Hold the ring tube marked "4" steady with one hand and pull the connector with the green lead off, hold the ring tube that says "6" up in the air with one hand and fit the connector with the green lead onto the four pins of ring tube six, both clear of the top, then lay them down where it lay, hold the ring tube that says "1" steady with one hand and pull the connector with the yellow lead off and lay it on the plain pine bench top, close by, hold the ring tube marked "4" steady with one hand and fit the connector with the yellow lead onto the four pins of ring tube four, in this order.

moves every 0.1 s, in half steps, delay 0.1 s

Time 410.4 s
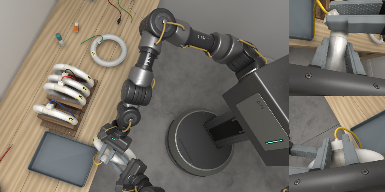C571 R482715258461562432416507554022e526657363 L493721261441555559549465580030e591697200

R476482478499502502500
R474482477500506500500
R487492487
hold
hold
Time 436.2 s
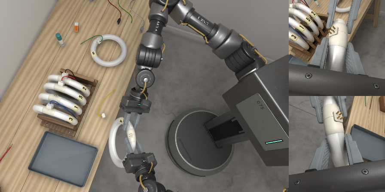C571 R506720288478556420413452491030e535668404 L508718279467545583587548509031e591692200

hold
hold
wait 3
L501496498
hold
hold
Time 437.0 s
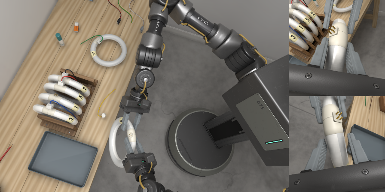C571 R505720288477556420413452491040e535668404 L508717279468545583588548508031e591691200

L502498501
hold
hold
R507488516
R509478534
R505474560502508497500
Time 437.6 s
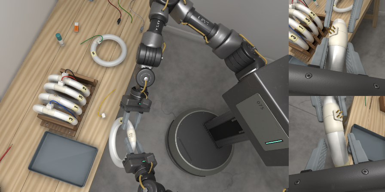C571 R506718291477556420413452491040e537668407 L508717279468545584588548508031e591691200

R495488580504516493500 L502498501500498500500
R473518592507532485500e535510550 L504500500503492492500
R454548592511544479500e524508534 L508502498505486484500
R445566581512554477500e509506513 L515506495509480475500
R445572565513556480503e494502494 L519510493512474470500
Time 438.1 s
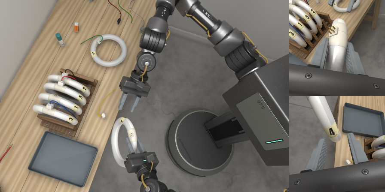C571 R499723312464564432408463514040e544670417 L509718279465546582591538517031e592694198

R448578550512558481500 L523510493514468462500e513544482
R451578538512558481504 L526512495518464457500e516544482
R454580525511560483500e455504439 L528512494519464455500e515538483
R457580513510560485500 L528512494517464454500
R461584502508560486500 L528512494517462454500
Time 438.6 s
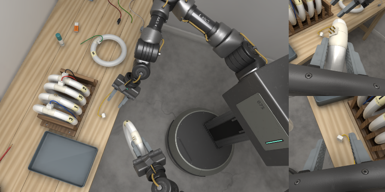C571 R487743321448576461421474555045e536671406 L516721277459549577588500547031e595703193

R462582493507560488500 L528512494517462454500
R466584483508560491500 L529512495516462456500
R468582475508558491500 L528512496516464456500
R475574472507552493500 L525512497515468460500
R481562474506544494500 L521510497511474467500
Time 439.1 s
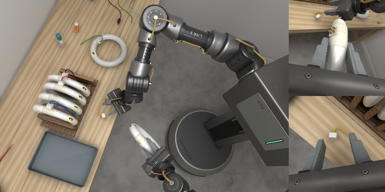C571 R478763317444583493454476585045e523675376 L522724276455555570562463569031e597708192

R488546478505532496500 L517506496509480475500
R492532483504522498500 L513502499506486483500
R495516492501512498500 L507502500504492490500
hold
hold
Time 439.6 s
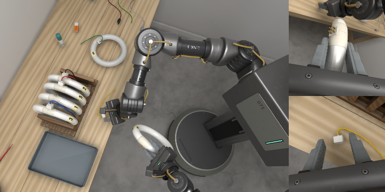C571 R476770314446584504469475592045e521679362 L525725275455558568548452573031e598709192

hold
R500510500506504494494e500496474 L502498501
R497522501511508486486e498504454
R494530501518512478500 L501498498
R493534503519512477492
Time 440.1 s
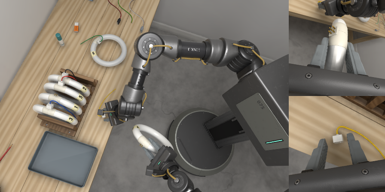C571 R475774314453588512471472591031e521680355 L525725276455558568548452573031e598708192

R492534505513510482500
R491534506506506490500
R490528508
R490524508
R492514505
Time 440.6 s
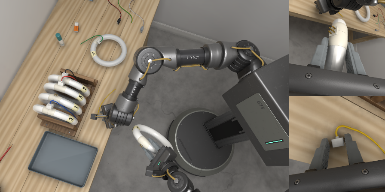C571 R473782316462590520472468591030e521686348 L525725276455558568548452573031e598708192

hold
hold
R503498499502500501471
hold
R500500500500500500500
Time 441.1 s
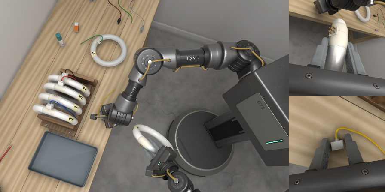C571 R473782316461590521473468591027e521687347 L525725275455558568548452573031e598708192

hold
R500500500
hold
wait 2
R504476498 L492498505504502498500
R508446495 L483500508507504497500
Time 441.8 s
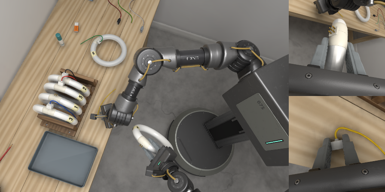C571 R473782316462590520473468591022e521686348 L525725275455558568548452573031e597708192

R509414489498498499500 L482498510507504497500
R513394482494496499500 L486498508504504498500
R518380457483492497500 L492498505
R524378432471484494500
R530380415464478494500e514430542
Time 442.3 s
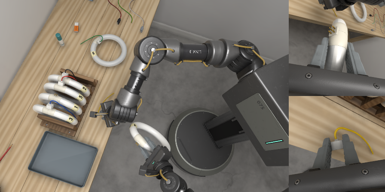C571 R476759309462592511468476592022e522670354 L521725277459557571549448570031e596708195

R538382408463476496500
R548384405461474499500
R555386405460474503500
R562388404458472507500
R568394406460472508500
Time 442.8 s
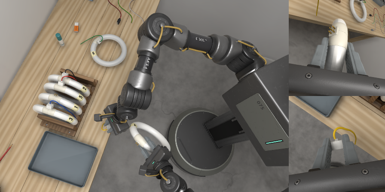C571 R487730287464590474449504586022e526658364 L521725277459557571549448570031e596708195

R577396404459472510500
R578410412460474511500e507488523
R570466440469478509500
R559524473480486506500
R536556499489494503500
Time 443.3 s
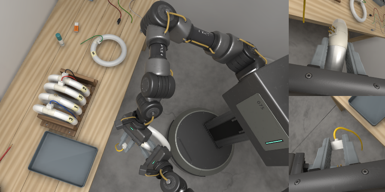C571 R505713268466574442431523569022e526659370 L521725277459557571549448570031e596708195

R519550507
R507532507
hold
hold
hold
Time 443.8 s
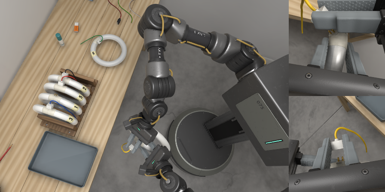C571 R508721269466572439430525567022e525663372 L521725277459557571549448570031e596708195

hold
hold
hold
L500500500
hold
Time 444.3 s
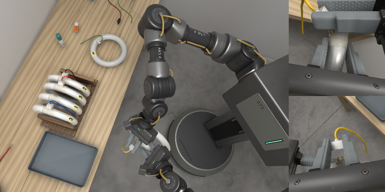C571 R508721269466572439430525567022e525663372 L521725277459557571549448570031e596708195

hold
hold
hold
hold
hold
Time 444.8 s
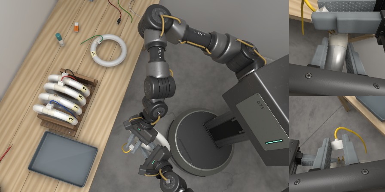C571 R508721269466572439430525567022e525663372 L521726277459557571549448570031e595708195

R509502508
R515506514497500501500
R517506515
R513504513
R511502509501502498500
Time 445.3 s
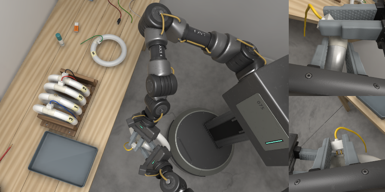C571 R511722272466571438430525567022e525664375 L521726278459557571549448570031e595708195

R514502508
R516502508502502497500
R520502510502502497500
R523502512503502495500
R525504513
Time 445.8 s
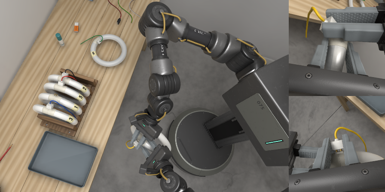C571 R513722273464571439433526569022e526664375 L522726278460557572551448569031e595708195

R522504509
R516502505
R507500500502496497500
R499498494501494498500
R492498490e500496500
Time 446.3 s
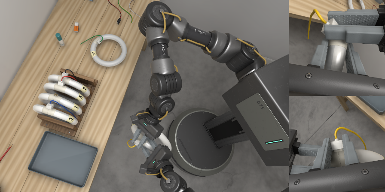C571 R513723273465571439432525569022e525664376 L522726278460557572550448569031e595708195

R489498491500496500500
R493498493
hold
hold
hold
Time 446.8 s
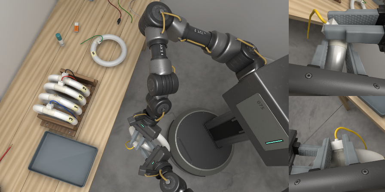C571 R512722272466571438431526567022e525664375 L520726277458557571549448570031e596708195

hold
hold
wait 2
R498498499499500502510
R498498499499500502507
hold
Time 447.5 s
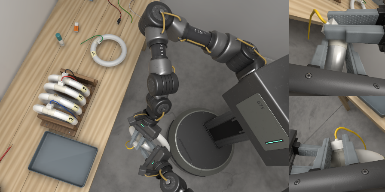C571 R512722272466571438430525567024e526664376 L520725277458557571549448570031e596708195

hold
R502498501
R505488510
R512476522
R520464536501494503500
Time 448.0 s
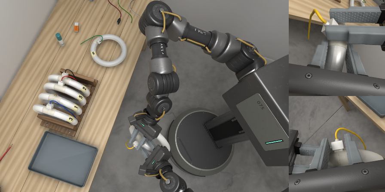C571 R512720274466571438430525567029e526663377 L521726277459557571549448570031e596708195

R528458546501486506500
R528466550500472512500 L502496501499508506500
R526478549498460518500 L502494501496518514500
R524488548499454521500 L502490501492530524500
R522490544498452522504 L501488503490538531500
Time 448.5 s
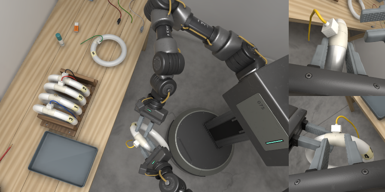C571 R519713286474567430414516548029e532665395 L521725278462555574561455565031e595706194

R520494540496450521500 L503486502488546538500
R516496538496450521513 L504484500486550541500
R509502534496452521500e527528555 L506484501485552543500
R505508529496456521500e522522540 L503486502486550541500
R498512518496460518500e513518525 L504488500488546538500
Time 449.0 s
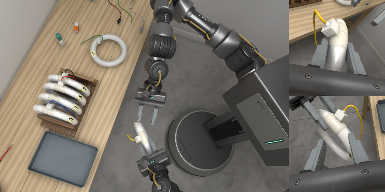C571 R522713295493562422400499509042e538673411 L522721278476554581593488535031e593697196

R495514508496468514500 L503488499489540533500
R493514503495476511500 L503492499491532525500
R494512501497484508500 L503494499494522517500
R497508501498490503500
R498504499499496502500 L501496498498504503500
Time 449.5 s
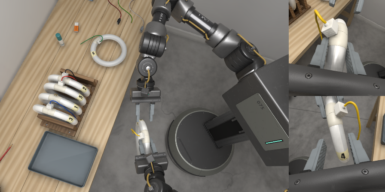C571 R521716296503559419401491489042e539676412 L522720278485555582599509512031e591690199

R501500498
hold
hold
hold
hold
hold
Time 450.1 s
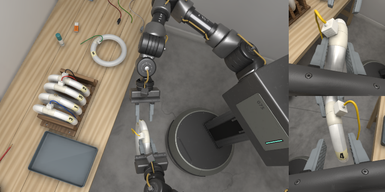C571 R521716296503559419401490489042e539676412 L522720278486556582599509511031e591689199

hold
R501510487
R503520473499500497500
R502526466
R501526465
R502522471
R502516478
